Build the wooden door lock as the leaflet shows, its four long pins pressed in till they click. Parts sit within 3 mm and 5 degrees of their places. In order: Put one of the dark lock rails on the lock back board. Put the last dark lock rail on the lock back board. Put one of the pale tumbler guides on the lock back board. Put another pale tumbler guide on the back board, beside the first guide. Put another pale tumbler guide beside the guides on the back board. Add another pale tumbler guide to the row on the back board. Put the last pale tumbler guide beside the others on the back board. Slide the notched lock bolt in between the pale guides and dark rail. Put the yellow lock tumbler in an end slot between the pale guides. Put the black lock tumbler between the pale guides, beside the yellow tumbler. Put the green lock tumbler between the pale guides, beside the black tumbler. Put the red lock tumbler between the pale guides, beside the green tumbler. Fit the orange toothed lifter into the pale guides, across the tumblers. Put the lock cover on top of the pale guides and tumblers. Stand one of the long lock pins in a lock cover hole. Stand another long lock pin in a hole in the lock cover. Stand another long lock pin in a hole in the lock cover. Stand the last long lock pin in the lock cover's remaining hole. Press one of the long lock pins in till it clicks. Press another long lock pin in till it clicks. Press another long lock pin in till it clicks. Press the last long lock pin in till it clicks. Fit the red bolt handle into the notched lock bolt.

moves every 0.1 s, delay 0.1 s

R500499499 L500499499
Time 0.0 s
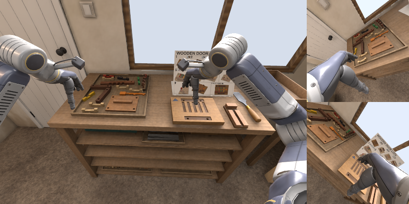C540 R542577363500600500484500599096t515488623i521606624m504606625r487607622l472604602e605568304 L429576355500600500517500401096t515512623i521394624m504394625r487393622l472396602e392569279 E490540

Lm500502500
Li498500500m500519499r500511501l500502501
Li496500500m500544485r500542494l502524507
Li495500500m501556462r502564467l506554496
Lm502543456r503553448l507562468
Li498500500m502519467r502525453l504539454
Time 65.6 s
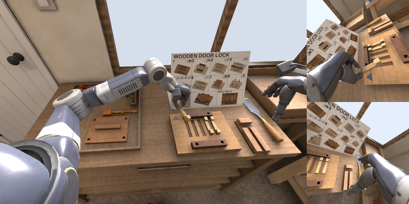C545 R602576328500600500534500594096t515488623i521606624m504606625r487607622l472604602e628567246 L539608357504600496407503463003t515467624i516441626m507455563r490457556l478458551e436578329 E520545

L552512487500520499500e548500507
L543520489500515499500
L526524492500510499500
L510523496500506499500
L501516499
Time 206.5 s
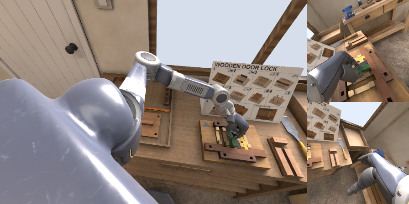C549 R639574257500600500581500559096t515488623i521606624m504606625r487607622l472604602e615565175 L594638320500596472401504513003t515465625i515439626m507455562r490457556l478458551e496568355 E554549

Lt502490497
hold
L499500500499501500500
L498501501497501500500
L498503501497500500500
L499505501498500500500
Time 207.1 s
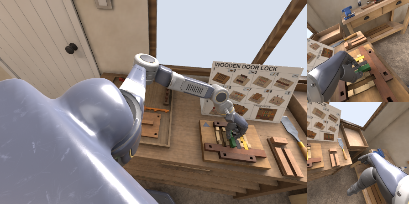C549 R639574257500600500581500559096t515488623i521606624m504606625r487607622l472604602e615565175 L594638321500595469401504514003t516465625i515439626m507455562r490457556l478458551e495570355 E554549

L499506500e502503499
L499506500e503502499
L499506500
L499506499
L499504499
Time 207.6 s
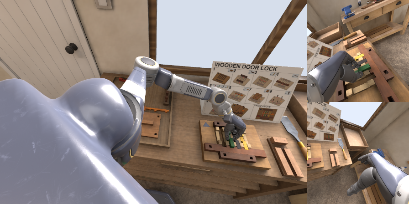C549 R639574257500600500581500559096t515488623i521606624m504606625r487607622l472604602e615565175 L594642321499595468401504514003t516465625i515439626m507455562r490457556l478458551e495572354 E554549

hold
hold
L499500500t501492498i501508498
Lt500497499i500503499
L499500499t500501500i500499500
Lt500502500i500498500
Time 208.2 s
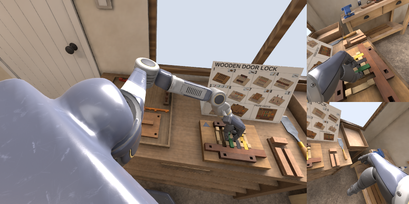C549 R639574257500600500581500559096t515488623i521606624m504606625r487607622l472604602e615565175 L594643321499595468401504514004t516466625i515438626m507455562r490457556l478458551e495573354 E554549

Lt500503500i500497500
Lt500503500i499497500
hold
Li500499500
Li500501500
Li500501500
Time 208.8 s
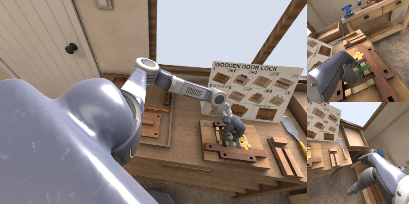C549 R639574257500600500581500559096t515488623i521606624m504606625r487607622l472604602e615565175 L594643321499595468401504514009t515469625i515435626m507455562r490457556l478458551e495573354 E554549

L499498500
L499495500
L499490500t500501500m500501504r500502503l500502503
L497485502501499500500r500503504
L491478511501497500500m500501508r500502506l501502506
L483475522501495500500m500500505l501500504e478481506
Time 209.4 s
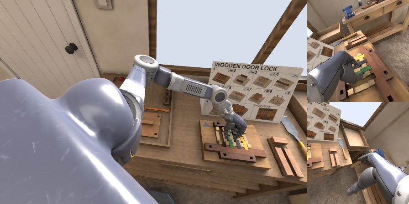C549 R639574257500600500581500559096t515488623i521606624m504606625r487607622l472604602e615565175 L593638322500595469401504513009t515470625i515435626m507456566r490459559l478460553e494571355 E554549

L473480534501493500500l501500502e467485505
L465489543502491500500m499500502r500500502l500500502e458492502
L461495547502489500500m499500502r500500502e456496499
L460498547503488500500r500500502e459494497
L459500546503487500500m500500502r500500502l500500502e459495494
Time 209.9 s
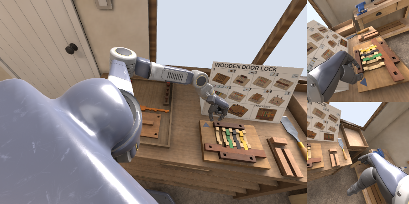C549 R639574257500600500581500558096t515488623i521606624m504606625r487607622l472604602e615565175 L577631344505596473400504496009t515470625i515435626m506457571r490460564l478460558e476564357 E554549

L459499545503487500500m500500502r500500502e463496492
L458499544503486501500m500500502l501500501e464494490
L456500543503485501500m500500502e467492489
L455499542504484501500l501501500
L455499541504484501500
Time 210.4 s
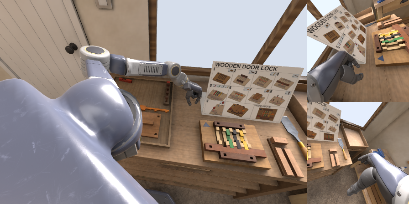C549 R639574257500600500581500559096t515488623i521606624m504606625r487607622l472604602e615565175 L554631369511597480405505470009t515470625i515435626m506457574r490460566l479460559e454560352 E554549

L455499540504484502500e475492487
L454499540504483502500e479488488
L453500539503483502500e481490488
L452499538503483502500e482493488
L451499536503483503500e485493489
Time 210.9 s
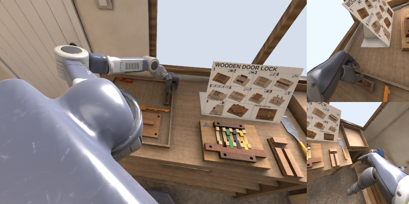C549 R639574257500600500581500559096t515488623i521606624m504606625r487607622l472604602e615565175 L529631392512599491419505442009t515470625i515435626m506457574r490460566l479461559e440556344 E554549

L451499535503483503500e489490491
L450499534503484503500e491491492
L449499533503485503500e491495492
L449499532503485503500e493499494
L448499531502485503500e494499494
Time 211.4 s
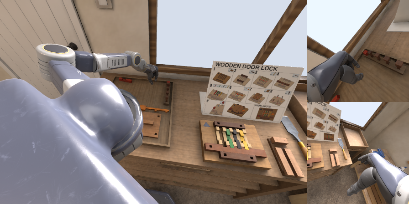C549 R639574257500600500581500559096t515488623i521606624m504606625r487607622l472604602e615565175 L502631412509600499440505420009t515470625i515435626m506457574r490460566l479461559e433552338 E554549

L447500530502486502500e495502495
L447499530502487502500e496505496
L447500528502488503500e498509500
L447503526501489503500e501512501
L451509523501491502500e503517502
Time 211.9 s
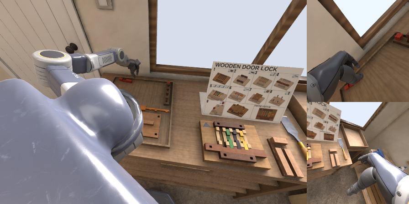C549 R639574257500600500581500559096t515488623i521606624m504606625r487607622l472604602e615565175 L473631429504600504462505408009t515470625i515435626m506457574r490460566l479461559e430555336 E554549

L459515519501493502500e506520504
L474520511501495502500e507519505
L488520505501497501500e506516503
L496514501e505510504
L499507499
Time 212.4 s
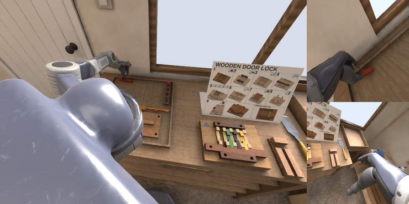C549 R640574257500600500581500559096t515488623i521606624m504606625r487607622l472604602e615565175 L457641436502600505471505404009t515470625i515435626m506457574r490460566l479461559e433565337 E554549

L500503498
L500502498
hold
hold
L500499499
hold
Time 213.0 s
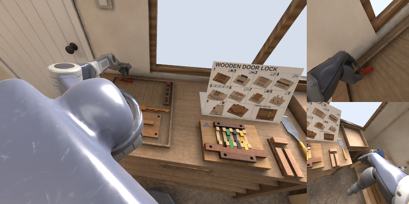C549 R639574257500600500581500559096t515488623i521606624m504606625r487607622l472604602e615565175 L457643436501600505471505404009t515470625i515435626m506457574r490460566l479461559e433566337 E554549

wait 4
L500499498
hold
hold
hold
L499502499
L498507499
L499510499
L500509500
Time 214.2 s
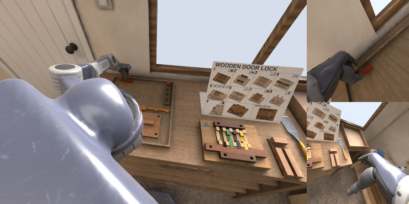C549 R639574257500600500581500559096t515488623i521606624m504606625r487607622l472604602e615565175 L457644436501600505471505404009t515470625i515435626m506457574r490460566l479461559e433568337 E554549

L500507500
L499506499
L499503498
hold
hold
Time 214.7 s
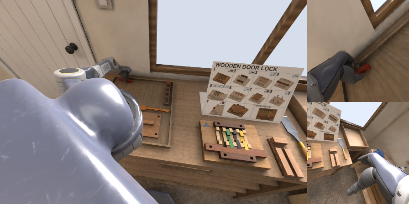C549 R639574257500600500581500559096t515488623i521606624m504606625r487607622l472604602e615565175 L457649436501600505471505404009t515470625i515435626m506457574r490460566l479461559e435571338 E554549

L500499499t500494500i501507500
L500500499
Lt500494500i501507500
Lt500497499i501504499
Lt500493497i501508497m500500499r500500499l500499499
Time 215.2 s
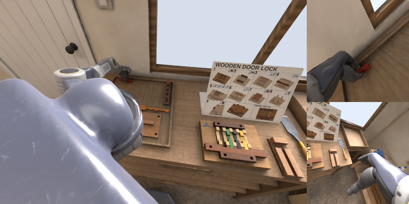C549 R639574257500600500581500559096t515488623i521606624m504606625r487607622l472604602e615565175 L457649436501600505471505404004t515467625i516439627m506457574r490460566l479461559e435571338 E554549

Lt501490496i502511496m500500497r500500497l500500497
Ll501500497
Lt501489497i501510497m500500497r500500497l501500497
L500493499t501490498m500500497r500500497l501499497
L500484498m500500497
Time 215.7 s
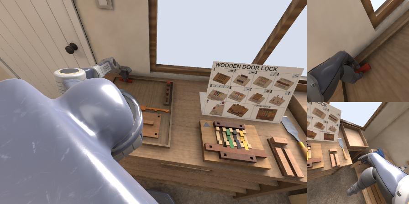C549 R639574257500600500581500559096t515488623i521606624m504606625r487607622l472604602e615565175 L457649436501600505471505404003t515467624i516441626m506456571r490460563l479461556e435572338 E554549

L505474496500501500500m500500497r500500497l500500498
L513465492500504500500t501490497m500500497r500499497l500500498e491473497
L526463486500507500500e492468498
L540469478500509500500m500500497r500499497l500499498
L551478472500511500500
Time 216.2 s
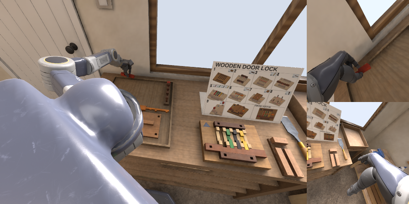C549 R640574257500600500581500559096t515488623i521606624m504606625r487607622l472604602e616565175 L465633432501600505464505407003t515467625i516441626m506456567r490459558l479460553e431560336 E554549

L555487468500512500500m500500497r500499498e502477502
L556494466500513500500e505481504
L556498465499515500500m500499498r499499499l500499499e507486505
L555499464499516500500e509490507
L554498463500516500500e511493509
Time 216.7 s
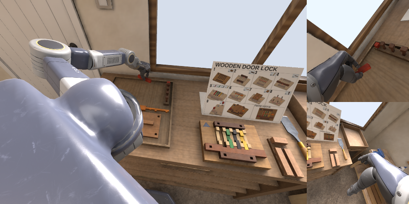C549 R639574257500600500581500559096t515488623i521606624m504606625r487607622l472604602e615565175 L495629415502600504442505419003t515467625i516441626m507456563r490458556l478459551e431548337 E554549

L552499461500517500500e511495509
L552499460500517499500e514496511
L551499459500517499500e516497512
L550499457500518500500e518499513
L549499456500518500500e521499514
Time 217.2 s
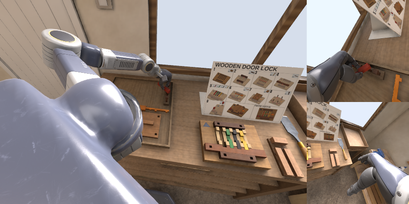C549 R639574257500600500581500559096t515488623i521606624m504606625r487607622l472604602e615565175 L524629393503600504419505441004t515467625i516441626m507455563r490458556l478458551e438544342 E554549

L548499456500518500500e524499515
L547499455500518500500e528500516
L546499453500518500500e529500515
L544500451500517500500e533503515
L543500451500516500500e535503514
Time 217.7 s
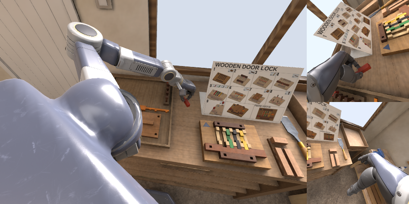C549 R639574257500600500581500558096t515488623i521606624m504606625r487607622l472604602e615565175 L550629369503600503404504472004t515467625i516441626m507455563r490458556l478458551e452543350 E554549

L542499450500515499500e538503513
L541499449500515499500e540504511
L540499448500514500500e543506509
L539499448500512500500e546508506
L536501449500511500500e544509504
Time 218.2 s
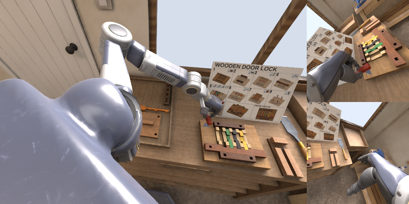C549 R639574257500600500581500558096t515488623i521606624m504606625r487607622l472604602e615565175 L573629341504600502400504499004t515467625i516441626m507455563r490458556l478458551e473545356 E554549

L532505452500509500500e544513501
L525509462500507499500e536516499
L514516476500505499500e525516498
L505517489e512516499
L501511496
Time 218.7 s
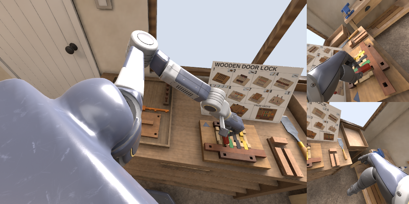C549 R639574257500600500581500559096t515488623i521606624m504606625r487607622l472604602e615565175 L586634321504600502401504513004t515467625i516441626m507455563r490458556l478458551e493551357 E554549

L499506499
L499503500
L499502500
hold
hold
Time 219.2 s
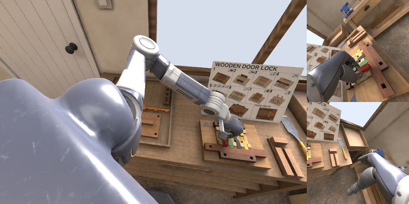C549 R639574257500600500581500559096t515488623i521606624m504606625r487607622l472604602e615565175 L587637321505600501401505513004t515467625i516441626m507455563r490458556l478458551e494555357 E554549

hold
hold
hold
L498499500
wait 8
L499503500500500501500
L500507501499499501500
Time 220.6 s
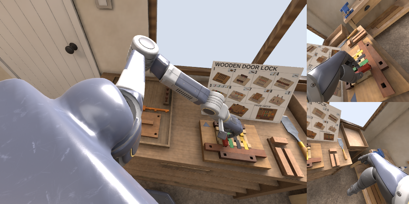C549 R639574257500600500581500559096t515488623i521606624m504606625r487607622l472604602e615565175 L586637321505600501401504513004t515467625i516441626m507455563r490458556l478458551e494555357 E554549

L500509500
L499508500500500500500
L499507500
L499506499
L499503499
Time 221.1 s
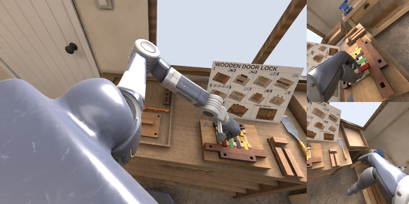C549 R639574257500600500581500559096t515488623i521606624m504606625r487607622l472604602e615565175 L586642321504600501401503513004t515467625i516441626m507455563r490458556l478458551e495558356 E554549

hold
hold
L499500500t501492498i501507498r500499500
L499501500t500497499i500502499
Lt500501500i500499500r500501500
Lt500502500i500498500r500501500
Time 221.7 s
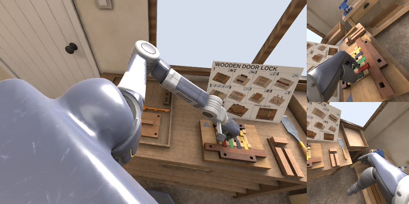C549 R639574257500600500581500559096t515488623i521606624m504606625r487607622l472604602e615565175 L586643321504600501401504513004t515467625i515440626m507455563r490457556l478458551e495559356 E554549

Lt500504500i500497500
Lt500504500i499496500
Lt500503500m500500501r500500501l500500501
Lt500501500i500499500m500502504r500500503l500501503
Lr500500504
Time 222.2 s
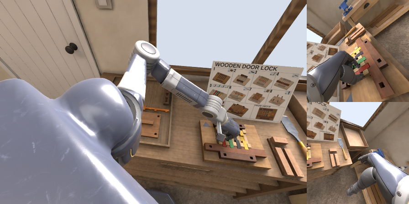C549 R639574257500600500581500559096t515488623i521606624m504606625r487607622l472604602e615565175 L586643321504600501401504513011t515471625i515435626m507455563r490458557l478458551e495559356 E554549

Ll500500503
L499498499m500500502l500500502
L499496499m500500502r500501502
L499495499l501501501
L499494500m500500502r500500502l501501502
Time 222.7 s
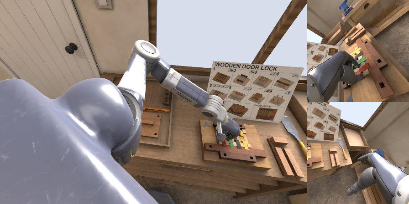C549 R639574257500600500581500559096t515488623i521606624m504606625r487607622l472604602e615565175 L586642321504600501401504513010t515471625i515435626m507457568r490459561l478459555e495559356 E554549

L499491500t500499500m500499504r500500502l501501503
L499489499r500500502l501501503e502489500
L499491499m500499504r500500502
Lr500500502l500500502
Lr500500502
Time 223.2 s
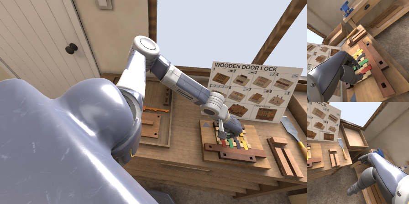C549 R639574257500600500581500559096t515488623i521606624m504606625r487607622l472604602e615565175 L586638321504600501401504513009t515471625i515436626m507456573r490459564l479461558e495556357 E554549

Lm499500501l500500501
Lr500501501
L497494500500497500500t500509500i500492500
L493486502500494500500t500515500i500485500
L481485509500487500500
L467487516500480500500i499492499
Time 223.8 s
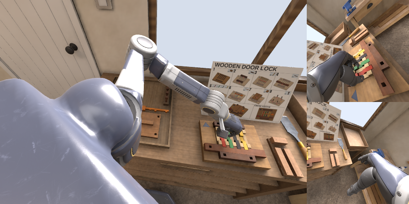C549 R639574257500600500581500559096t515488623i521606624m504606625r487607622l472604602e615565175 L584635322504600501400503506024t515480625i516426626m506456574r490460566l478461560e492555357 E554549

L457492520500472500500
L453497522500466500500e456521497
L455499522500463500500e463521495
L458500521500463501500e473519494
L460500520500462501500e482520493
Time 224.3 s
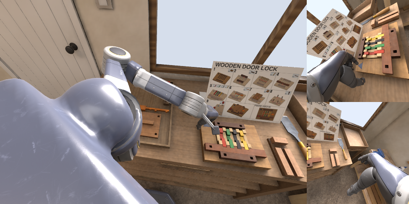C549 R639574257500600500581500559096t515488623i521606624m504606625r487607622l472604602e615565175 L562631334503600502414504449032t515485625i515421625m506456574r490460566l478461560e470563356 E554549

L461501518500462501500e487519494
L463501518500462501500e493517495
L463501517500463501500e497516495
L464500517500463501500e498516495
L464500517500462501500e499518494
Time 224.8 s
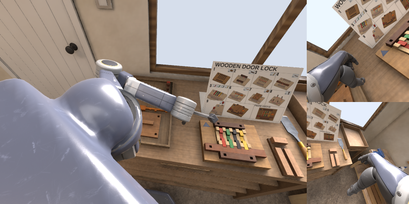C549 R639574257500600500581500559096t515488623i521606624m504606625r487607622l472604602e615565175 L541631345502600503468503405032t515486625i515421625m506456574r490460566l479461560e462573352 E554549

L464501517500462501500e498517494
L464502517499462501500e497511495
L464501517499462501500e498495501
L463501518499463501500e500477506
L461500519500463501500e495466508
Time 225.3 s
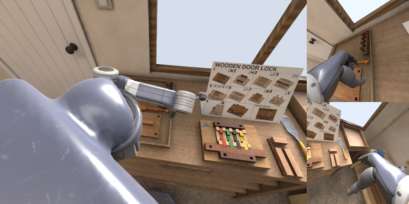C549 R639574257500600500581500559096t515488623i521606624m504606625r487607622l472604602e615565175 L522632354500600502538502408032t515486625i515421625m506456574r490460566l479461560e459578350 E554549

L460499519500462501500e493463506
L458500520499462501500e491461503
L455501522499463500500e487460499
L454505523500466500500e485474495
L456511522500469500500e483496492
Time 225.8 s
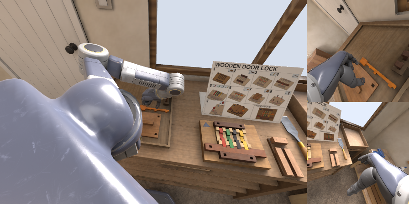C549 R639574257500600500581500559096t515488623i521606624m504606625r487607622l472604602e615565175 L499632366498600501589502455032t515486625i515421625m506456574r490460566l479461560e453558351 E554549

L468518515500477500500
L483521507500486500500
L493517503500493500500
L498510500
L500505499
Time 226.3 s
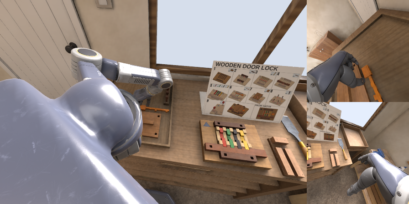C549 R639573257500600500581500559096t515488623i521606624m504606625r487607622l472604602e615564175 L487641372498600499599502485032t515486625i515421625m506456574r490460566l479461560e448560348 E554549

L500502499
L499501499
hold
L500500499
hold
hold
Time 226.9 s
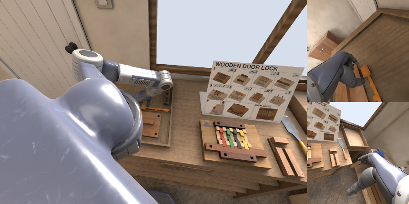C549 R639573257500600500581500559096t515488623i521606624m504606625r487607622l472604602e615564175 L487642372498600500599502484032t515486625i515421625m506456574r490460566l479461560e448562349 E554549

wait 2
L499504498501500501500
L499509498
L499512498
L499512499
L499510499
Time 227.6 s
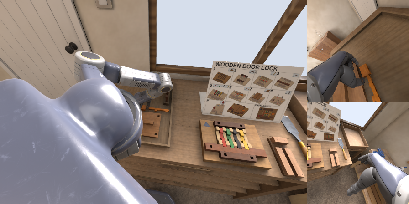C549 R639573257500600500581500559096t515488623i521606624m504606625r487607622l472604602e615564175 L487646372497600500599503484032t515486625i515421625m506456574r490460566l479461560e449564349 E554549

L500507499
L500504499
hold
hold
hold
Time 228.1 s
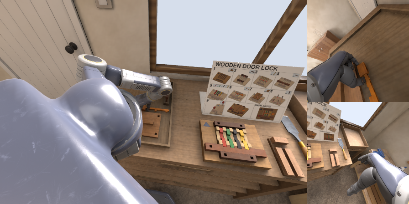C549 R639573257500600500581500559096t515488623i521606624m504606625r487607622l472604602e615564175 L487649372497600500599503484032t515486625i515421625m506456574r490460566l479461560e449566349 E554549

Lt500494500i500505500
L499500499e502497501
Lt500494499i500505500
Lt500495499i500505500
Lt500501500
Lt500498500
Lt500493499i501507499m500500498r500499498l500500498
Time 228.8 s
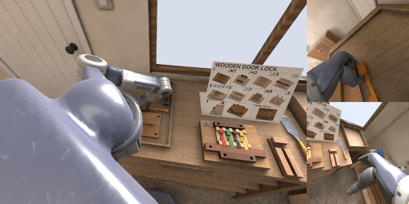C549 R639574257500600500581500559096t515488623i521606624m504606625r487607622l472604602e615565175 L487650372497600500599503484024t515480624i515425625m506456574r490460566l479461560e450566349 E554549

Lt501488498i501509498m501500497r500500497l501500497
hold
L500500499t501488498i501510498m500500497r500500497l501499497
Lm500500497r500500497
L500499499t501489498i501511498m500500497l500500498
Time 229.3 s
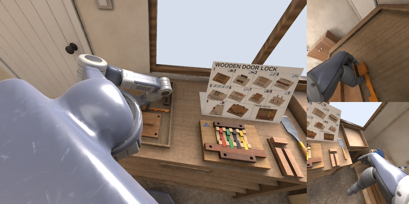C549 R639574257500600500581500559096t515488623i521606624m504606625r487607622l472604602e615565175 L487650372497600500599503484022t515479624i515427625m507456571r490460563l479461556e450566349 E554549

Lm500500497r500500497l500500498
hold
L499494499m500500497r500499497l500499498
L499485499
L503475499500503500500m500500497r500499498l500499498
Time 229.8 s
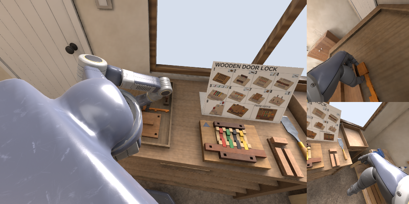C549 R639574257500600500581500559096t515488623i521606624m504606625r487607622l472604602e615565175 L487650372497600500599503484022t515479624i515427625m506456566r490460559l479460553e449566349 E554549

L511465499500509500500e501479503
L525463498500515500500e510478507
L542468497500522500500m500499499r500499499l500499499e525480513
L555478495500528500500e535486515
L562487493500532499500e539493514
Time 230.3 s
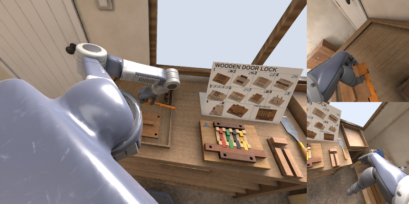C549 R640574257500600500581500558096t515488623i521606624m504606625r487607622l472604602e615565175 L498633371497600501593503463022t515479624i515427625m506456563r490459557l478459551e454556352 E554549

L563493492500535499500r499499499e541493511
L560498490500538499500e537494508
L557499488500539499500e532494505
L556499487500539498500e527494503
L554499486500538498500e525495501
